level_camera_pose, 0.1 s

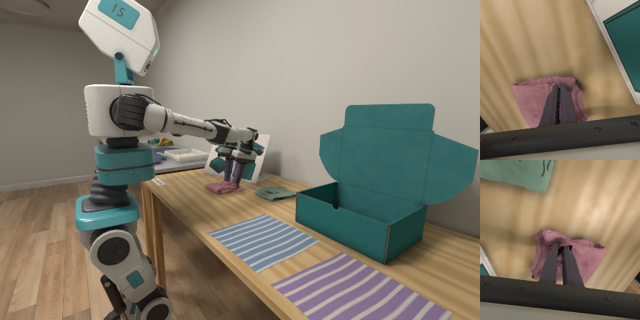R -23 363 1202, -29 96 -1, -74 -23 -64, 10. L -71 367 1289, -12 96 -26, 87 23 43, 4. Base. Camera 405, 0 20 98, 100 0 0
R494591551471596499426477436010 L482592572488596474587523543004 B500500500

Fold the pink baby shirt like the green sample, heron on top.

R495590551473596501426480436023 L483592573490596475588520543017
